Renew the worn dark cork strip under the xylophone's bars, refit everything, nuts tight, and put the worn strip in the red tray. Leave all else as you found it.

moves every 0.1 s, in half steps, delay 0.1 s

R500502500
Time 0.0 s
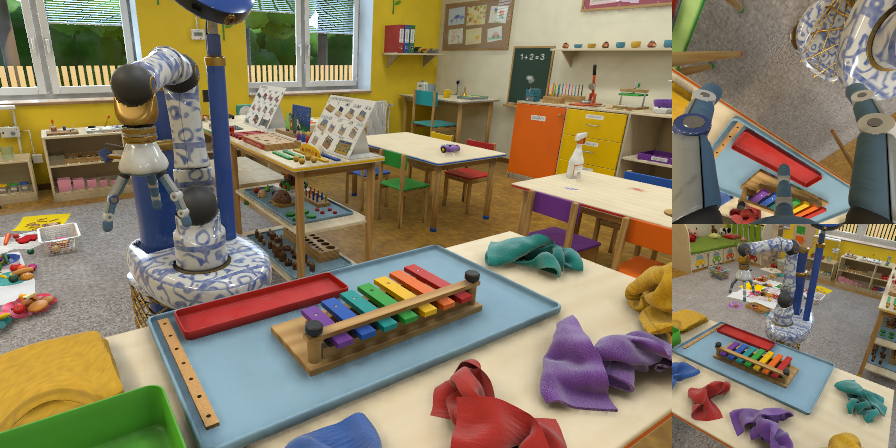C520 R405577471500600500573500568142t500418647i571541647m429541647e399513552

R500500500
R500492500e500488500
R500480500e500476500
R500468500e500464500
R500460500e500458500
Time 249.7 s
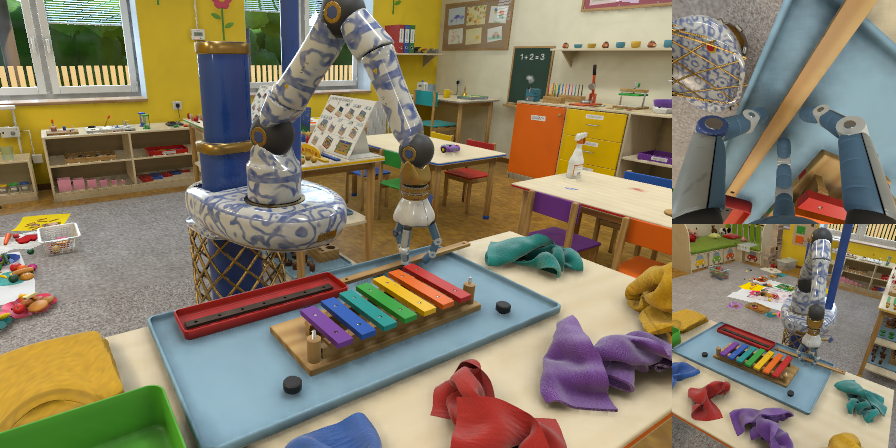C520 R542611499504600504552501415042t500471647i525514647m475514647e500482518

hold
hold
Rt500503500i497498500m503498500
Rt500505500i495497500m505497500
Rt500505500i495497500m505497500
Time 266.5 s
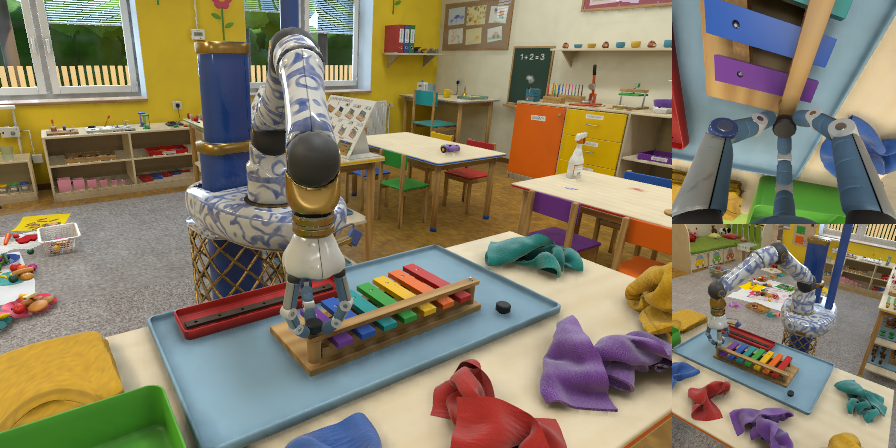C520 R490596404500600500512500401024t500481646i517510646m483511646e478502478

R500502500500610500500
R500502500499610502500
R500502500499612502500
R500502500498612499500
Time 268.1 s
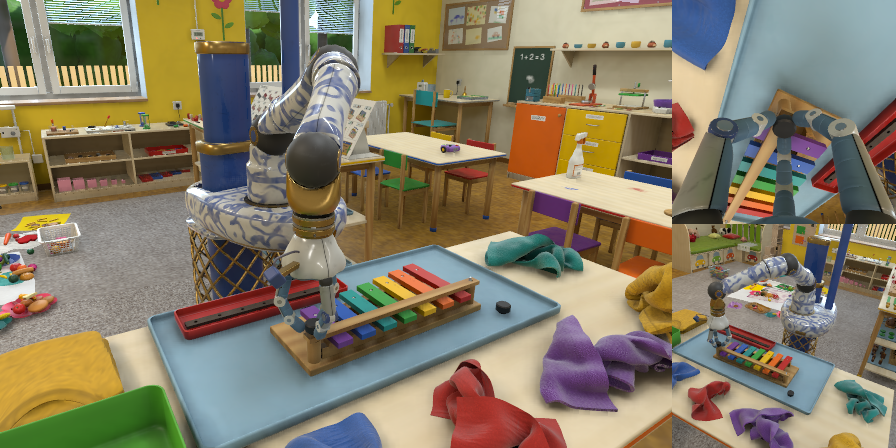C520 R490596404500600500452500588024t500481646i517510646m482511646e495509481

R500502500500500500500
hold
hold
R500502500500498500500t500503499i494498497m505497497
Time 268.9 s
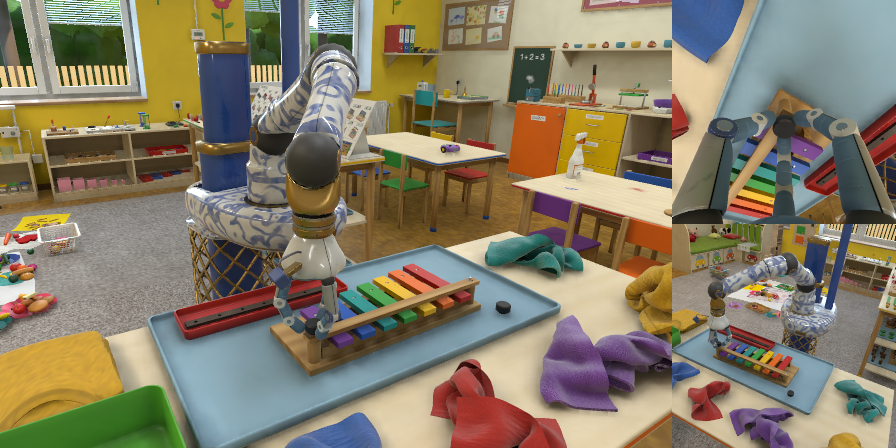C520 R490596404500600500436500577027t500479646i518511646m481511646e494509480

R502502501500400500500t500497500i502501500m498502500
R500502500500388500500i502501500
R500502500500386500500t500498500i502501500
R500502500500388500500t500498500
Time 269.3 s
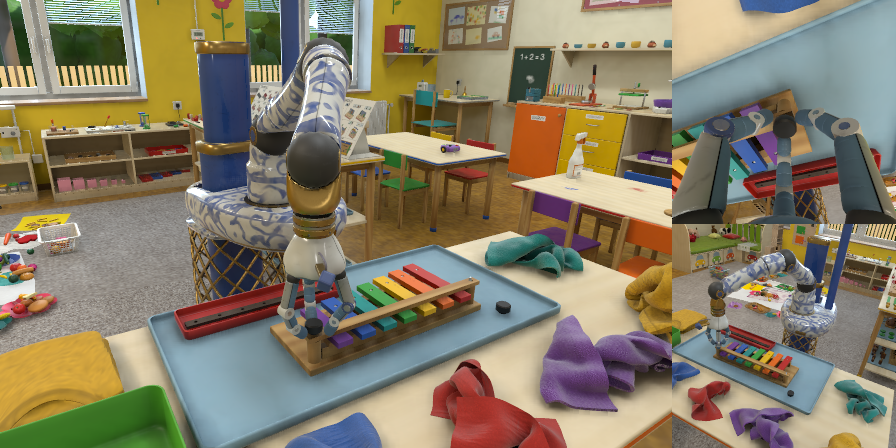C520 R490596404500600500400500509032t500477647i520513646m479513646e489506480

R499500502502388501500
R499502502502386501500i501500500
R500502500500388500500
R500502500500388500500
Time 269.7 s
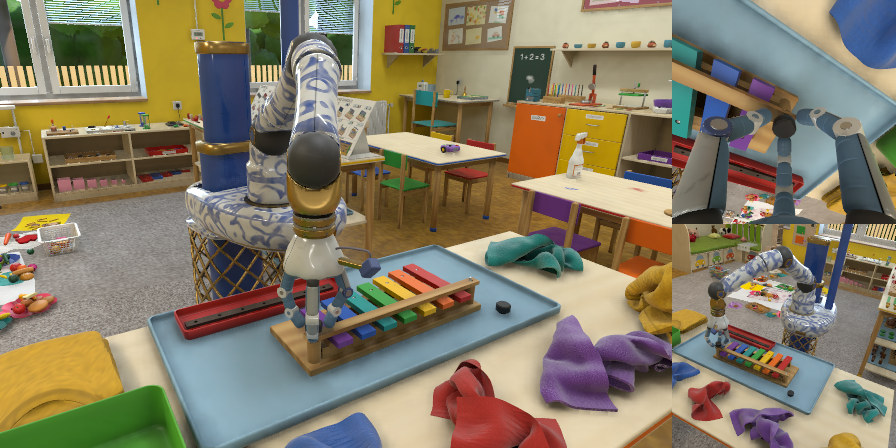C520 R490596404500600500427500432034t500475647i521513646m479513646e484504479

R499502502500388500500
R499504502502386501500
R500502500502386501500e481494497
R500502500500388500500
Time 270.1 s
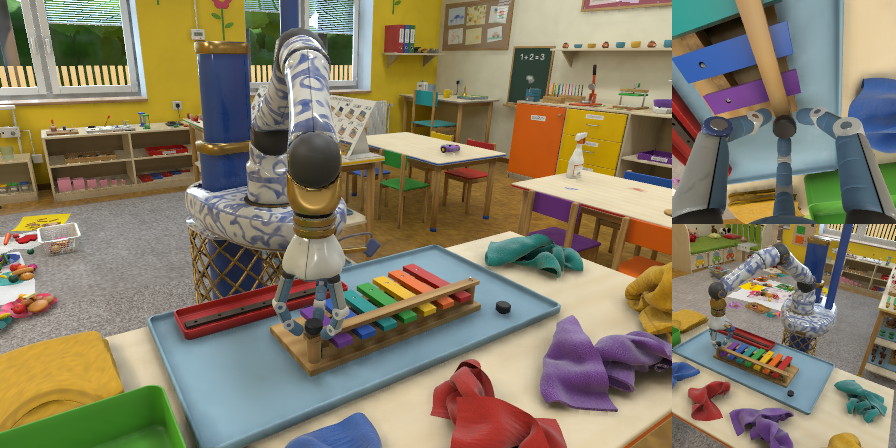C520 R490596404499600500502500400034t500475647i521513646m479513646e479502478

R500502500501388498500
R497502501503386499500
R498502499502388501500
R500502500500386500500
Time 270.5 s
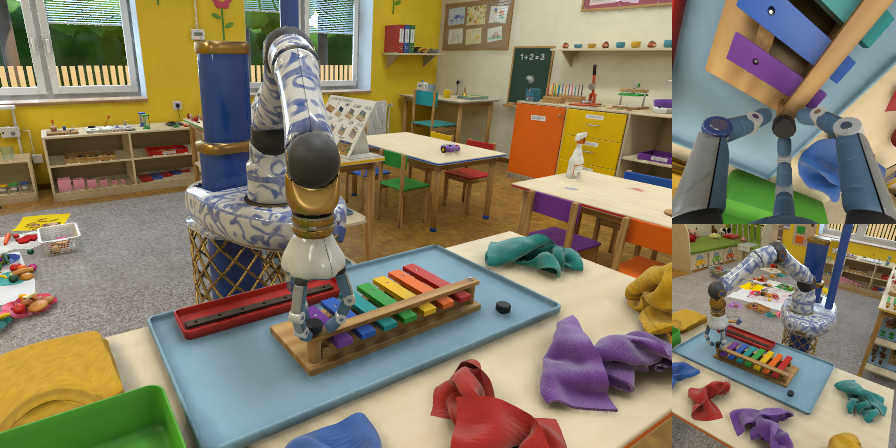C520 R490596404500600500576500435034t500475647i521513646m479513646e473502476

R500502500500386500500
R500502500500386500500
R500502500500388500500
R500502500500388500500
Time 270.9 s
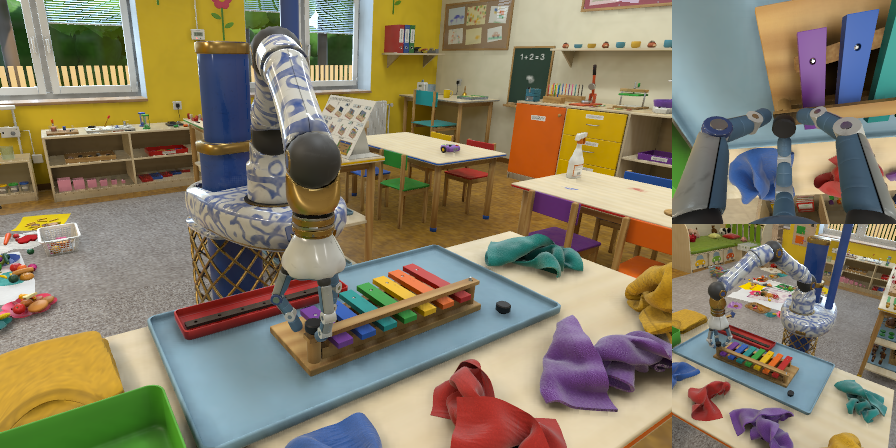C520 R490596404500600500599500513034t500475647i521513646m479513646e468502475

R500502500500388500500
R498502499500386500500
R500502500500388500500
R500504500500388500500
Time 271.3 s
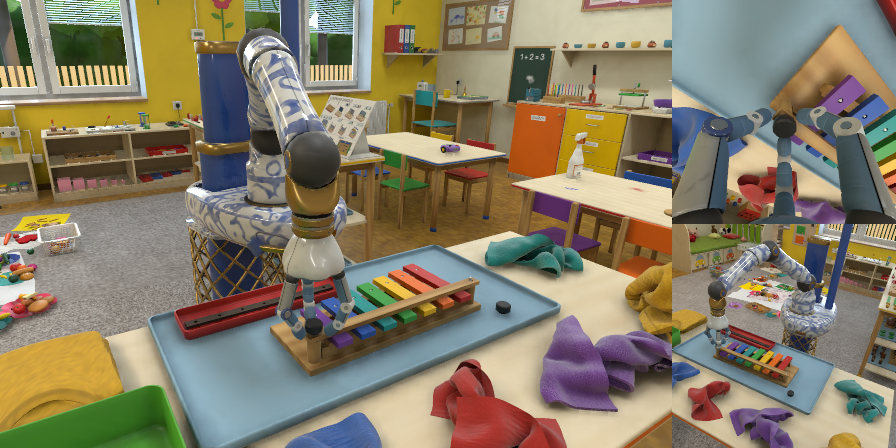C520 R490596404500600500557500582034t500475647i521513646m479513646e462503474

R500504500500394500500
R500502500500432500500
hold
hold
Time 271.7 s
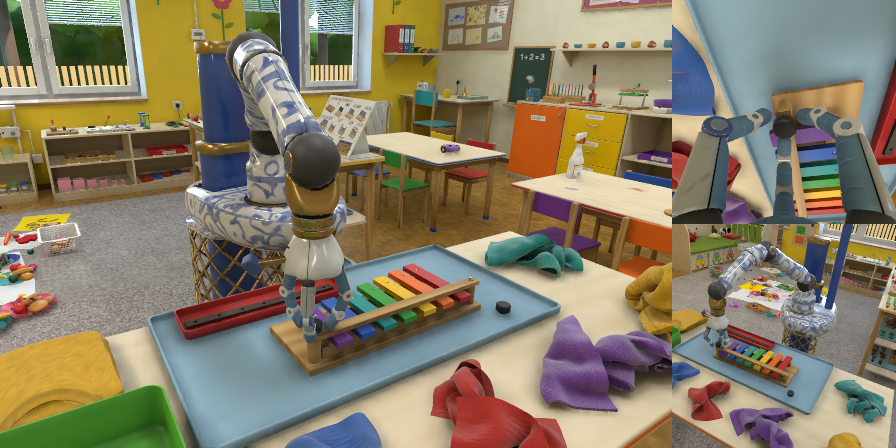C520 R490596404500600500509500600034t500475647i521513646m479513646e459504473

hold
Rt500505500i496497500m503497500
hold
Rt500505500m504498500
Rt500504500i496498500m504498500
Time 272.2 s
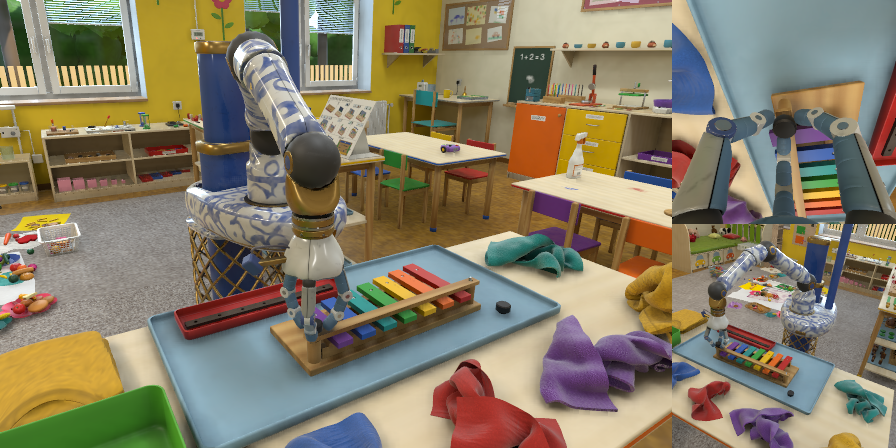C520 R490596404500600500510500600026t500480647i518511647m482510647e459504473

Rt500502499i497498499m503499499
Rt500505498i493496497m506496497
R499502502500522500500t500505497i493496496
R499502502500564500500
R499502502500596500500i494497497
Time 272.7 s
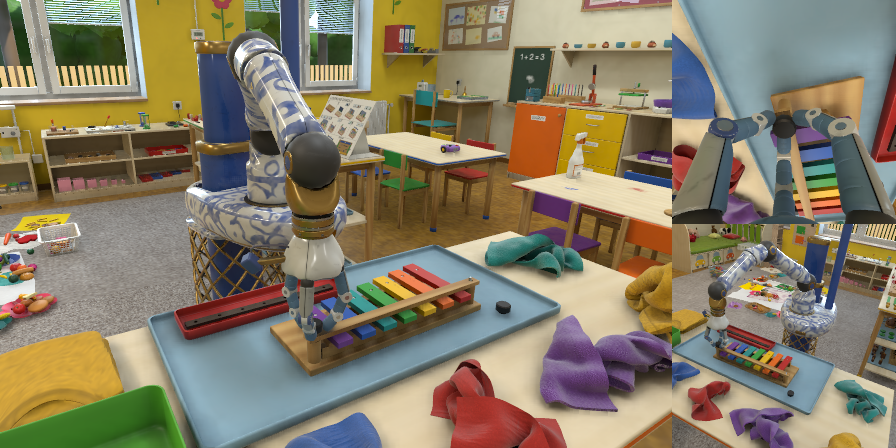C520 R490596404500600500530500595024t500480646i517509646m483510646e460504473

R499502502500606500500
R499502502500606500500
R500500500500606500500
R500500500500608500500
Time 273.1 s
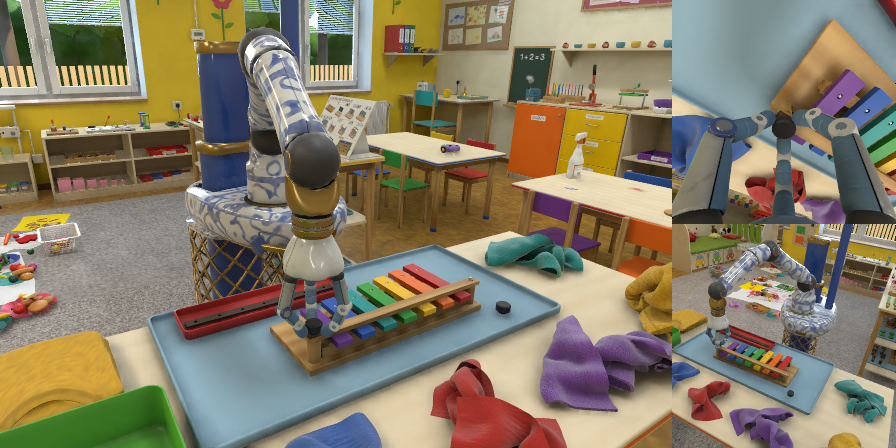C520 R490596404500600500589500546024t500480646i517509646m482510646e465502474

R499502502500608500500
R499500502500606500500
R499500502500606500500
R502502501500606500500
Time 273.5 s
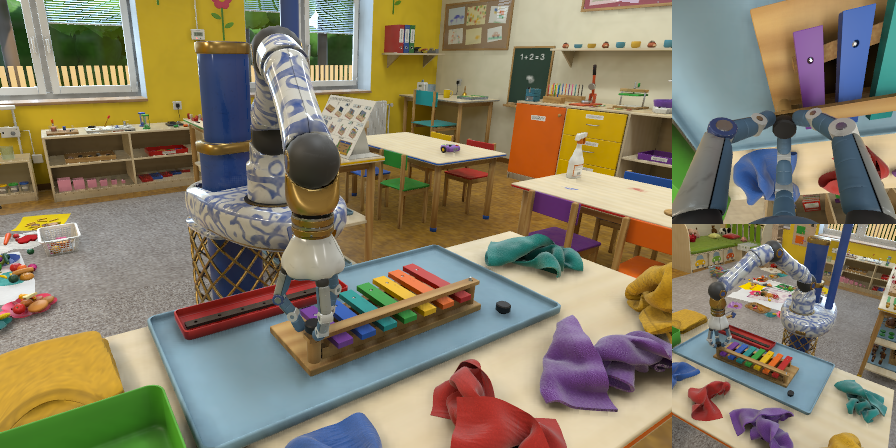C520 R490596404500600500595500469024t500480646i517510646m482510646e471502476

R500500500500606500500
R500500500500606500500
R502502501500606500500
R502500501500606500500
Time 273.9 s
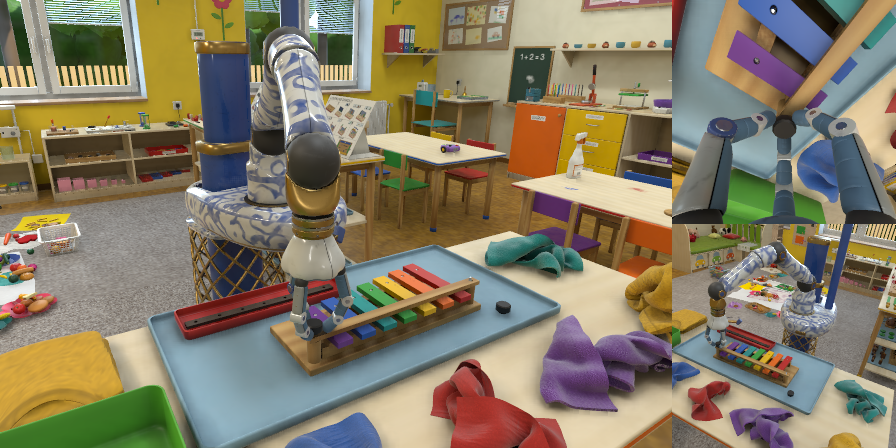C520 R490597404500600500545500411024t500481646i518510646m483510646e476502477

R502500501500608500500
R500502500498606499500i494498498m505495497
R500500500498608499500
R500500500500606500500
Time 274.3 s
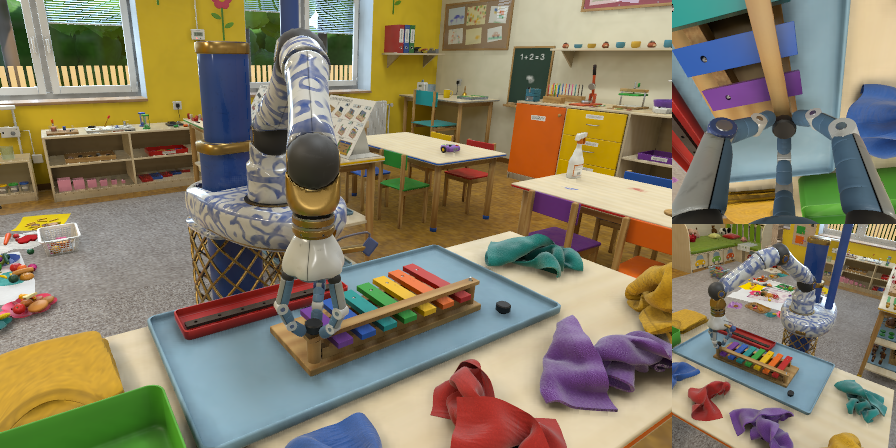C520 R490596404500600500468500405024t500481646i518510646m482510646e481503478

R501502498500606500500
R500502500500608500500
R500500500500606500500
R500500500499606502500
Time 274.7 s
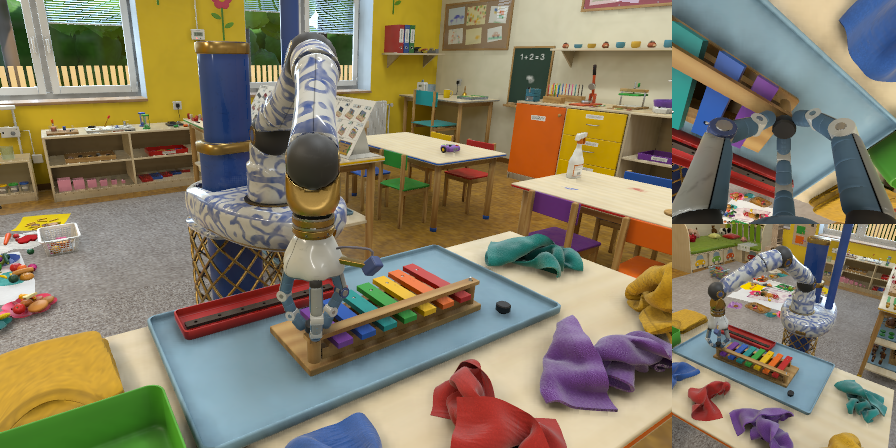C520 R490597404500600500410501456024t500481646i517510646m482510646e486505479

R500500500499606502500
R500500500498606499500
R500500500498606499500
R500502500500606500500
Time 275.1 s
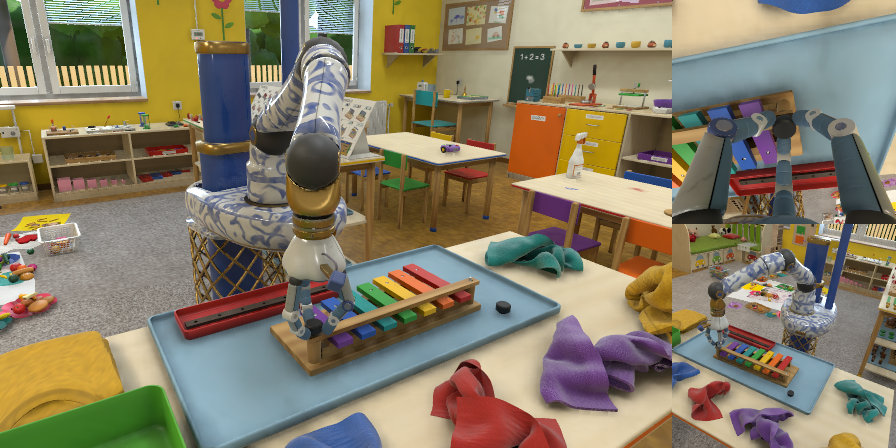C520 R490597404500600500405500533024t500481646i517510646m482510646e491507480

R498502499500606500500
R498500499500606500500
R498500499500606500500
R500500500499584502500
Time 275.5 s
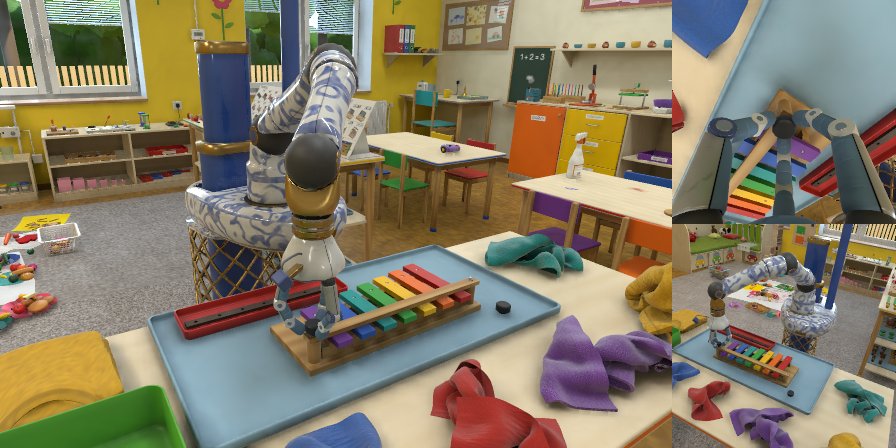C520 R490597404500600500456500590024t500481646i517510646m482510646e495510480

R500500500499542502500
hold
Rt500504499i494498497m505494497
hold
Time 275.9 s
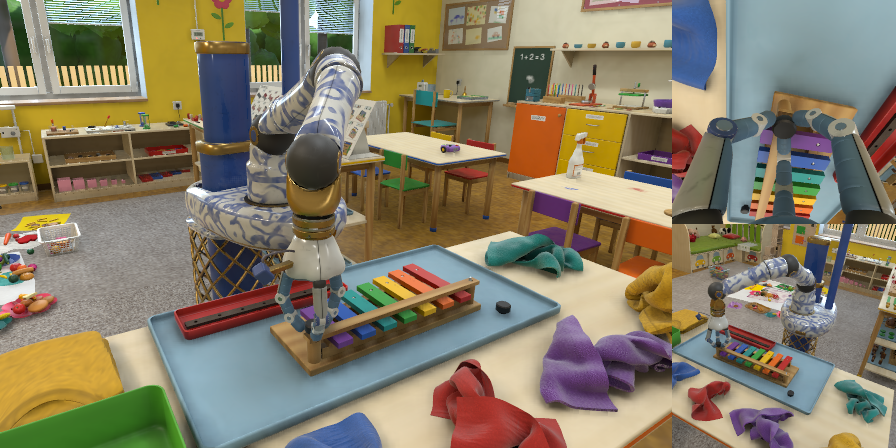C520 R490597404500600500474500596024t500481646i517510646m482510646e496510481

Rt500502500i497499499m503497499
R500500500500498500500t500500499i500499500m500501500
R500502500500484500500t500499499i501500500m499501500
R500502500500464500500t500498500i502500500m499501500
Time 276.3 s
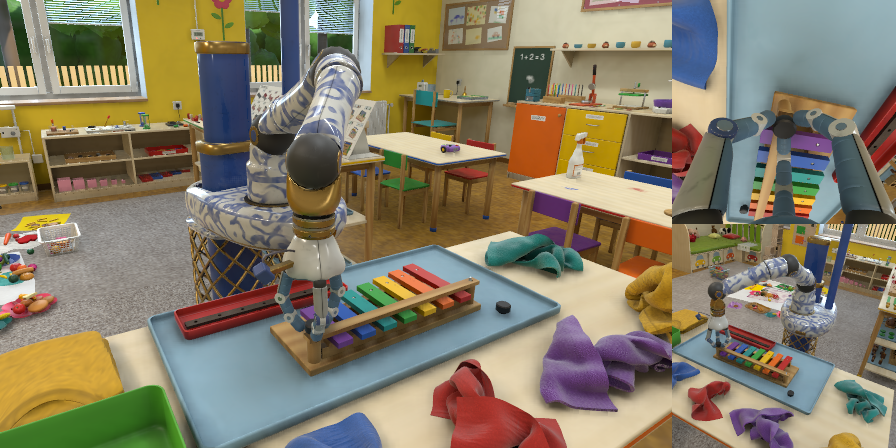C520 R490597404500600500469500595026t500480646i518511647m481511647e496510481

R500502500500438500500t500498500i502501500m498501500e493492501
R499502502500412500500t500497500i502501500
R499502502501394498500t500498500
R500502500502390501500i502501500
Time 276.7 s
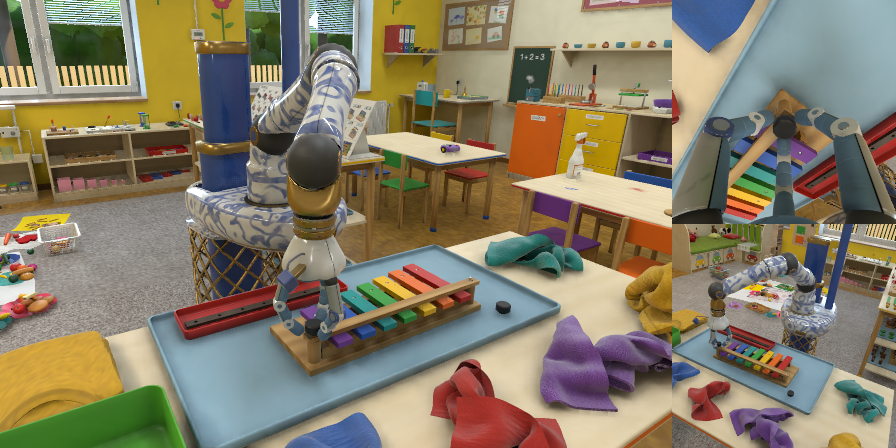C520 R490597404500600500420500560031t500477646i520512647m479512647e493508480

R500502500502390501500t500499501
R502502501500388500500
R500502500500388500500t500499500
R500502500500388500500t500499500
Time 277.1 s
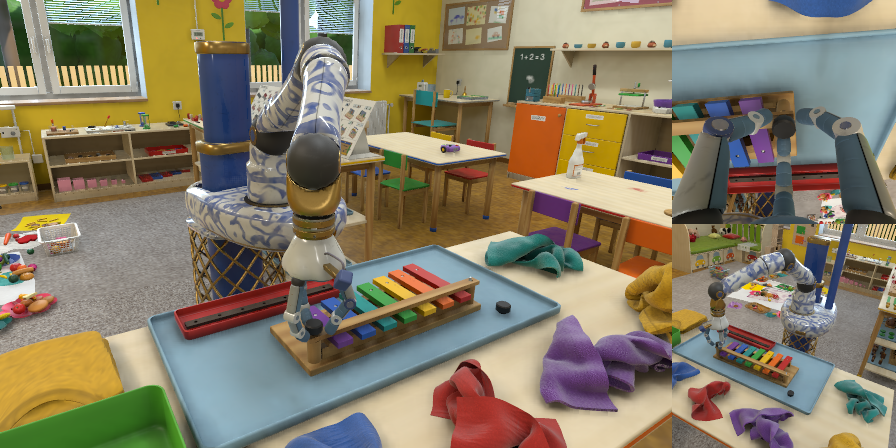C520 R490597404500600500402500483033t500476647i521512647m479512647e488505479

R500502500500388500500
R499502502502390501500
R499502502502388501500
R500502500503388499500
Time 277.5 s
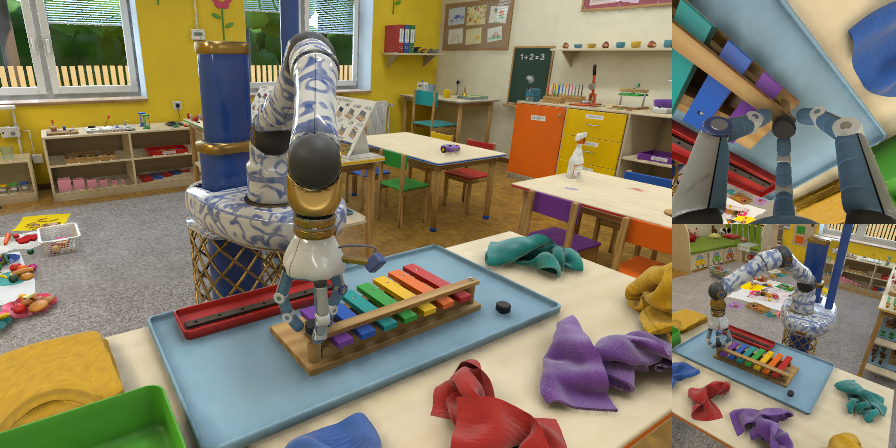C520 R490597404500600500447500415033t500475647i521512647m479512647e483503478

R499502502501390498500
R499502502500390500500
R500502500500388500500
R500502500502388501500
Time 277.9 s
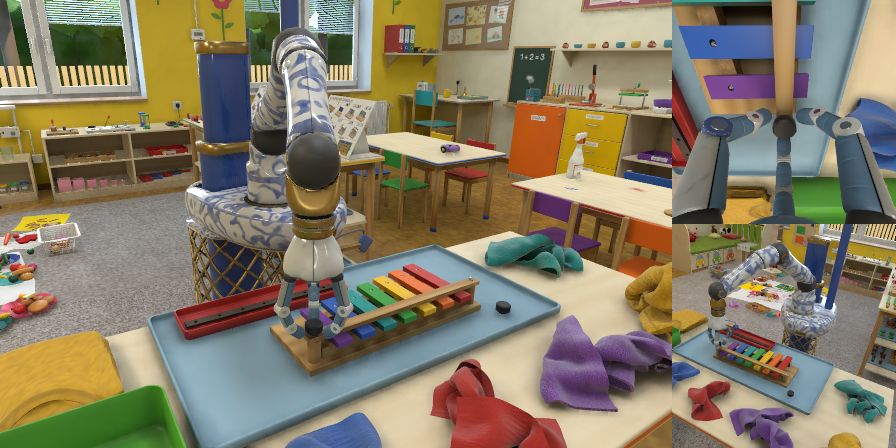C520 R490597404500600500526500403033t500475647i521512647m479512647e477502477

R500502500502388501500
R500500500500390500500
R498502499500388500500
R497502501500388500500
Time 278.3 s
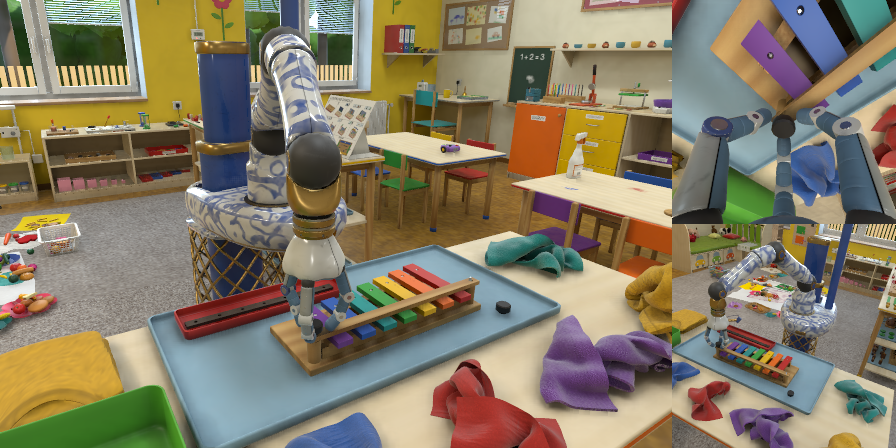C520 R490596404500600500589500454033t500475647i521512647m479512647e472502476

R499502502500388500500
R500502500500390500500
R500502500502390501500
R500502500502388501500
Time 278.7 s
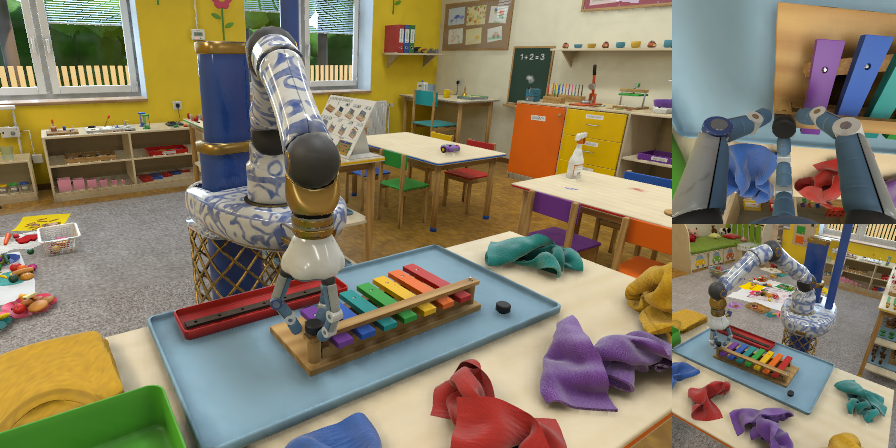C520 R490596404500600500594500534033t500475647i521512647m479512647e466503475

R500502500500388500500
R500504500500388500500
R500504500500412500500
R500502500500456500500
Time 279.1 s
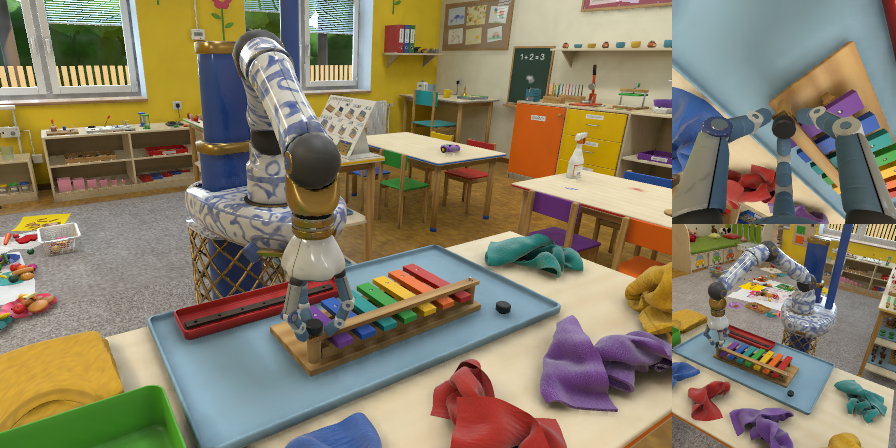C520 R490597404500600500544500590033t500475647i521512647m479512647e461504473

hold
R502502501
hold
hold
Rt500503500i497498500m502499500
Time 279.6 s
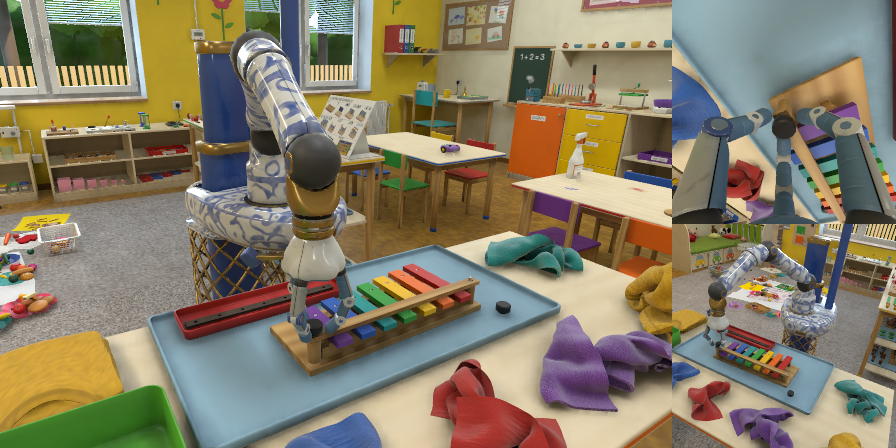C520 R490597404500600500539500592033t500475647i521512647m479512647e461504473

Rt500505500i496497500m504498500
Rt500505500i496497500m504498500
Rt500505500i496498500m504498500
Rt500502499i497498499m503498499
Rt500505497i493496496m507496496
R500502500500508500500
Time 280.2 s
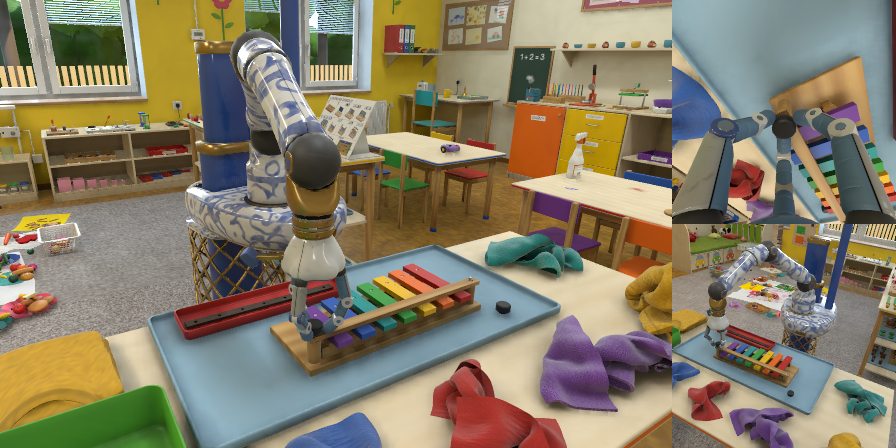C520 R490597404500600500540500592025t500480647i518510647m482510647e461504473

R500502500500544500500t500507498i492496497m507496497
R500500500500584500500t500506498
R500500500500604500500
R500502500500608500500m507495497
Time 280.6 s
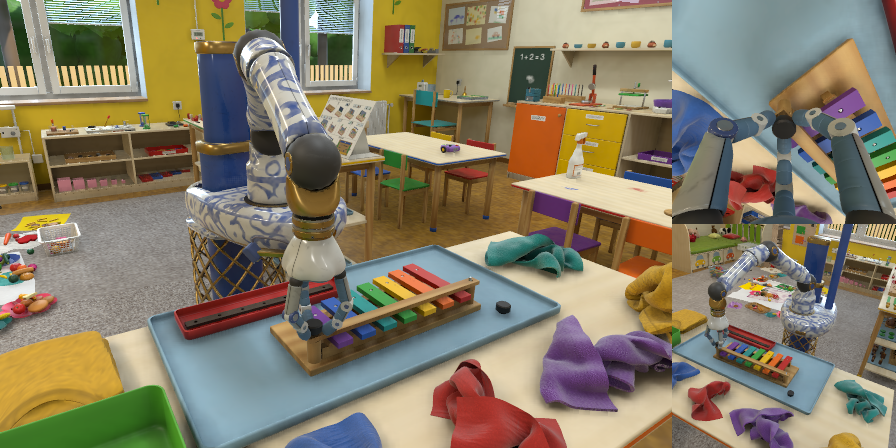C520 R490597404500600500573500568024t500480646i517510647m483510646e464503474

R499502502500610500500
R500502500498608499500
R500502500500608500500
R500502500500606500500
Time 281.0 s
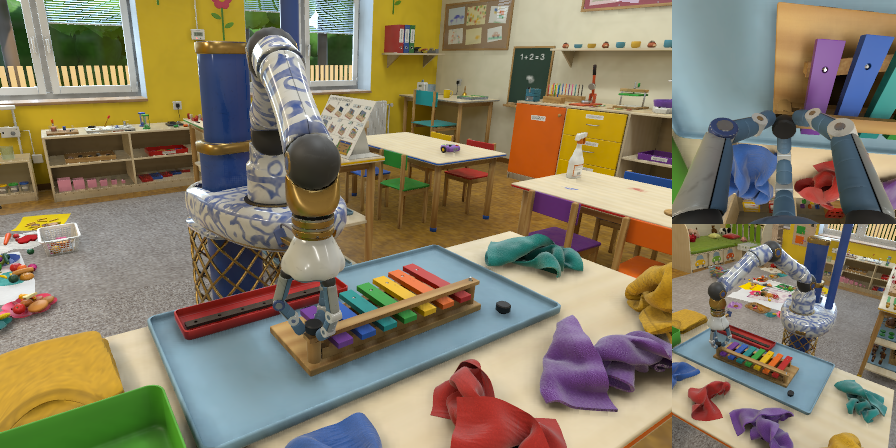C520 R490597404500600500600500494024t500480646i517510647m483510646e469502475

R502502501500608500500
R502500501500608500500
R500502500500608500500
R500502500500608500500
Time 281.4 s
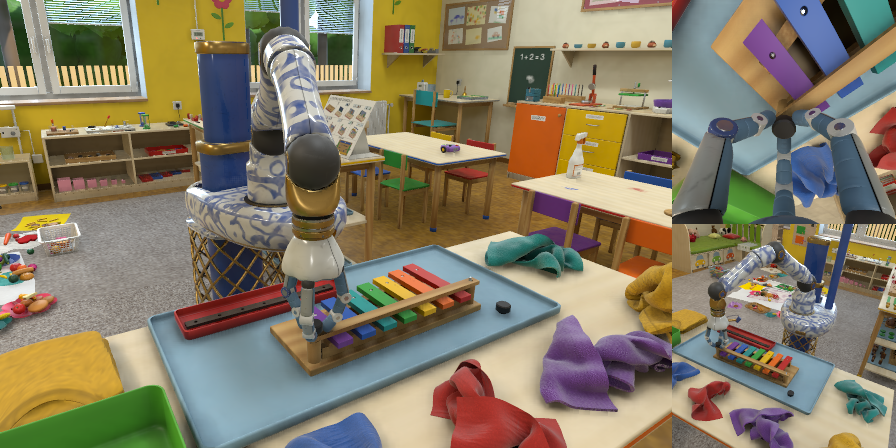C520 R490597404500600500565500424024t500480646i517509647m483510646e475502476

R500502500500606500500
R500502500500608500500
R500502500499608502500
R500502500499606502500
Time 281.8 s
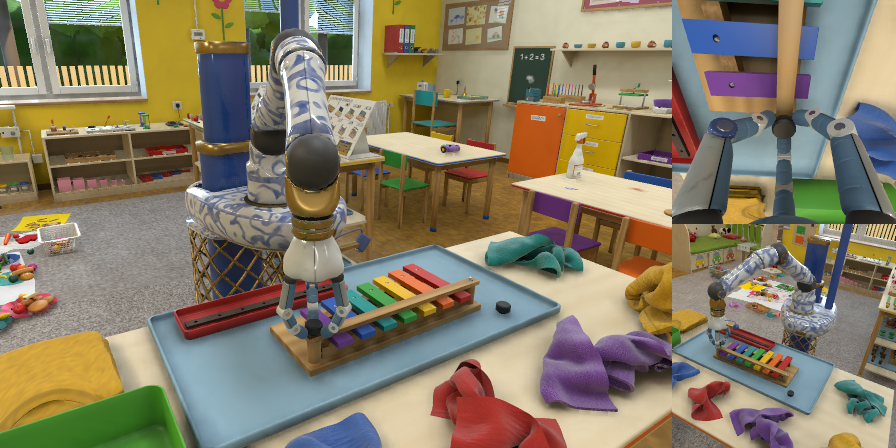C520 R490597404500600501491501400024t500480646i517510647m483510646e480503477

R500502500498608499500
R500502500498608499500
R500500500500608500500
R501500498500608500500
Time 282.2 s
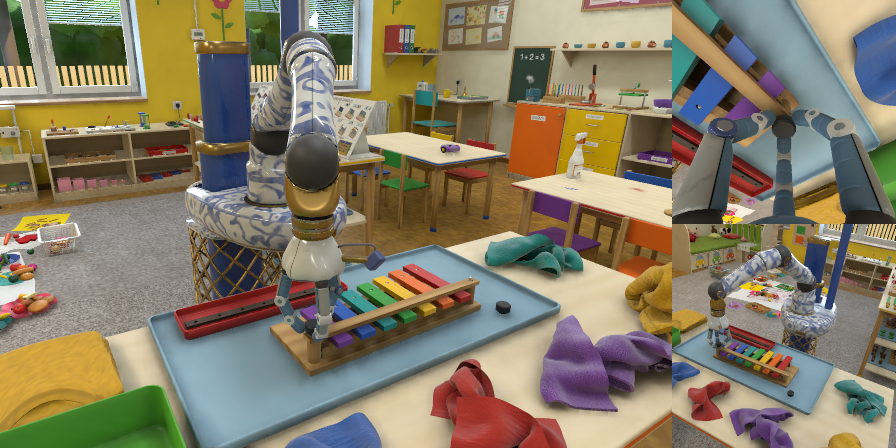C520 R490597404500600500422500437024t500480646i517510647m483510646e485504479

R500502500500608500500
R500502500499608502500
R500502500499608502500e529510508
R500500500498608499500
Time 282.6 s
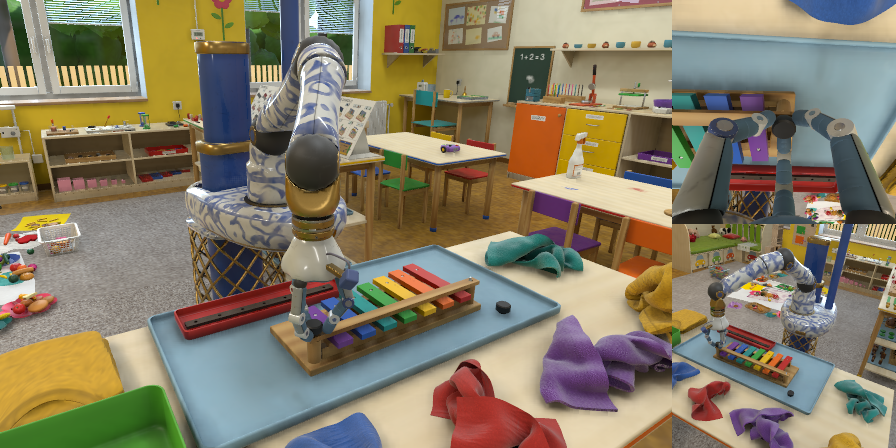C520 R490597404500600500401500512024t500480646i517510647m483510647e490507480

R498502499498608499500i492496496m506494497
R498502499500608500500
R500500500500606500500
R500502500500600500500
